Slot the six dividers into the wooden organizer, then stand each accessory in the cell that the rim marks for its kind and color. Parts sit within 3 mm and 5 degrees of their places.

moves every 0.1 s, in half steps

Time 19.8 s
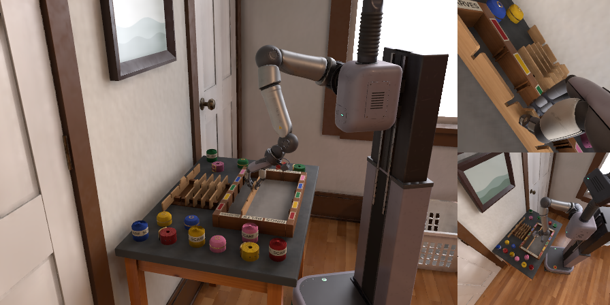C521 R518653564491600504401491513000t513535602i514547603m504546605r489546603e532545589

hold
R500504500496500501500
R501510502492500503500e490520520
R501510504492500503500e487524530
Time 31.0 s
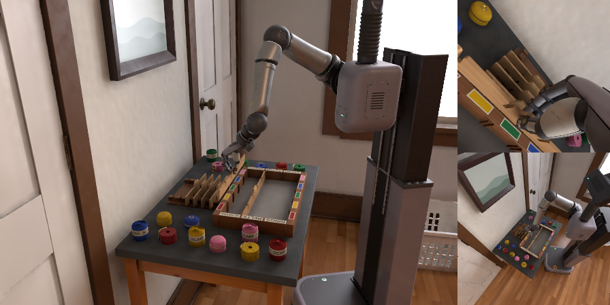C521 R502637564508600502406506533001t513531605i517543602m503546605r489547603e539528591

R647502478505502485500e522478471
R643512480504502486500e517490464
R634524483504502488500e510506456
R605534487503502490500e502520457
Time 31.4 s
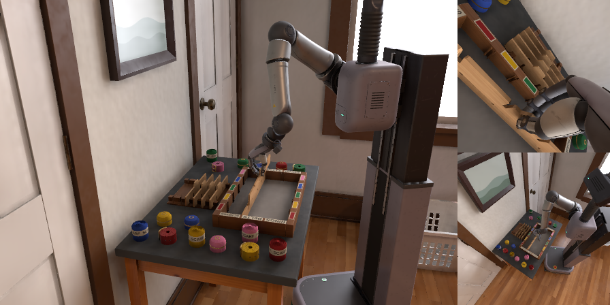C521 R525639560515599505407512535001t513531605i517543602m503546605r489547603e542526585

R575538491e491534469
R542528494e488530485
R520516497
hold
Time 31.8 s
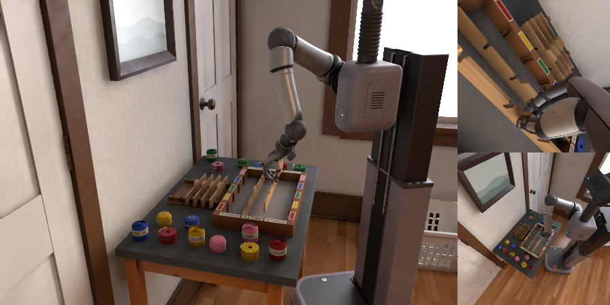C521 R535644559517598506408514535001t513531605i517543602m503546605r489547603e541530581

hold
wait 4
R500500500
hold
hold
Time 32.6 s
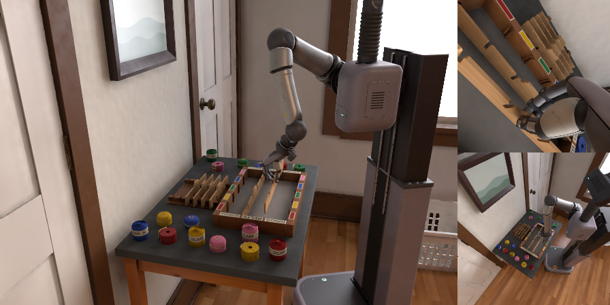C521 R535644559518598505408515535001t513531605i517543602m503546605r489547603e541530581

R499506498e494510502
R499512498e487520506
R499520498e483528506
R501524497503500501500e480534505
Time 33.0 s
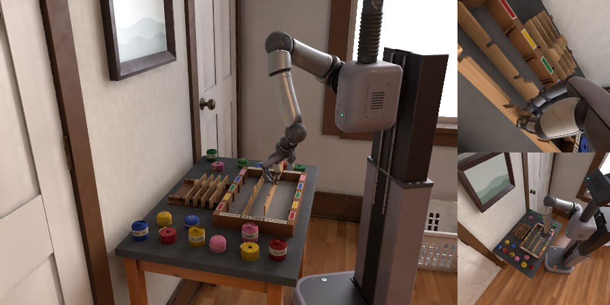C521 R535646559518598506408515535001t513531605i517543602m503546605r489547603e539533582

R502528499504500501500
R501526497
R500518494504500499500e492524494
R499510492e491518503
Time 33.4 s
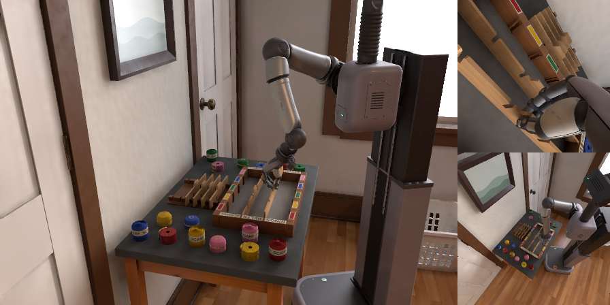C521 R535650559518598508408514536001t513531605i517543602m503546605r489547603e537538581

R498504494500500500500e488518513
R499504498e487516517
R499508498494500502500e487518517
R502512499491500503500e491514512
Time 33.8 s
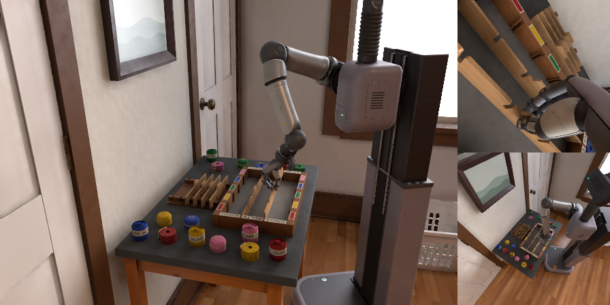C521 R535651559517598506408514536001t512531605i517543602m503546605r489547603e535541583

R500510500
hold
hold
hold
R501500497
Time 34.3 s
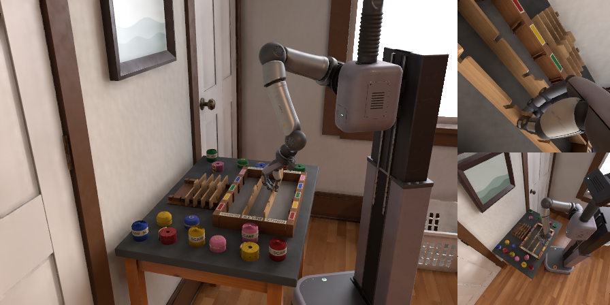C521 R535652559516599504407514535001t512531605i517543602m503546605r489547603e534542584

hold
R501504497498500501500
R500508500494500502500
R501510502492500503500
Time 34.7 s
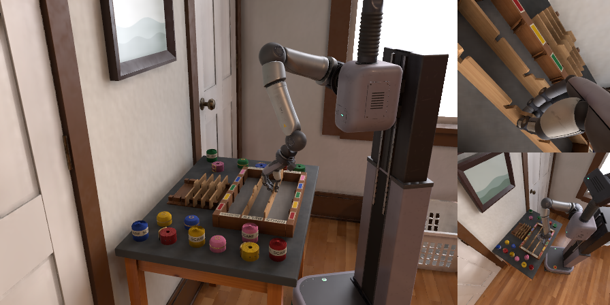C521 R535653559516599503407514535001t512531605i517543602m503546605r489547603e534542584

R501508504
R501506504498500501500
R503508501504500499500
R502510499506500498500
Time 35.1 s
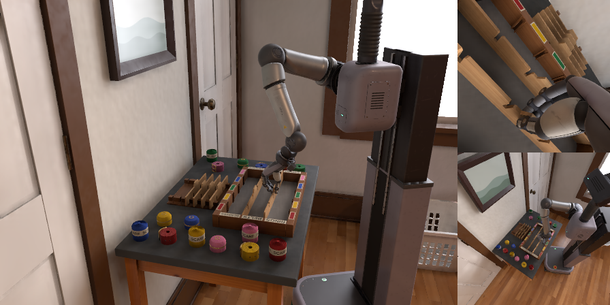C521 R535654559516599501407514535001t513531605i517543602m503546605r489547603e534543584

R501514497508500497500
R501514497
R501512497
R499510498500500500500
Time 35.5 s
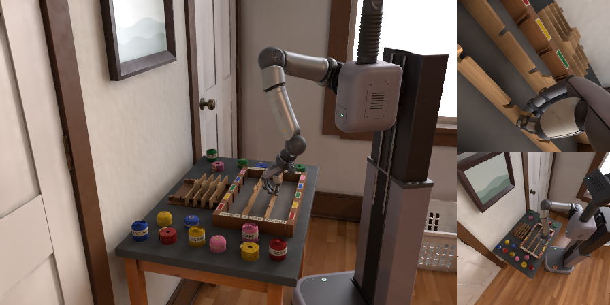C521 R535657559517599504407514535001t513531605i517543602m503546605r489547603e534545583

R499508498498500501500e493514509
R500508500e491516512
Re493512511
hold
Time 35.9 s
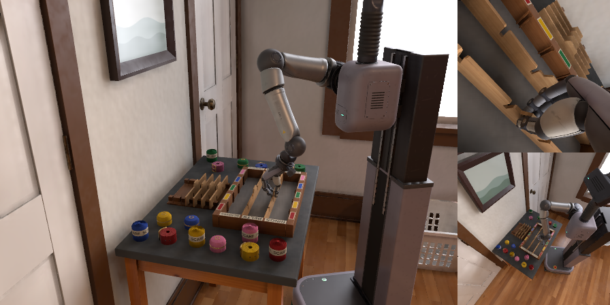C521 R535658559517599503407514535001t513531605i517543602m503546605r489547603e533547584

hold
R502502499
hold
Rt502512496i500495498
Rt501504499i500498499m500499500
R502500499t500499500i500501500m500501500r500501500
R502498499t500498500i500502500m500502500r500503500
R502494499t500497500i500503500m500504500r500504500
